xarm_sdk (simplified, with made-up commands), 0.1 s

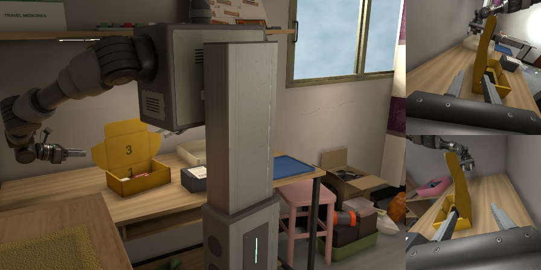R 615 -189 173, 0 97 -26, 100 0 -2, 74. L 602 214 171, -1 -97 -25, -100 0 2, 38. Base. Camera -725 619 593, 75 -60 -27, -63 -78 -3
right.set_servo_cartesian([615.1, -188.5, 172.7, -176.3, -74.9, 86.4])
right.set_gripper_position(570)
left.set_servo_cartesian([601.6, 213.8, 170.8, 175.7, -75.2, -85.9])
left.set_gripper_position(293)
base.move(0.0, 0.0, 0.0)

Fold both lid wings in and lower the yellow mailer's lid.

right.set_servo_cartesian([615.0, -183.5, 173.5, -176.2, -74.9, 86.3])
left.set_servo_cartesian([599.4, 209.0, 170.6, 175.5, -75.2, -85.8])
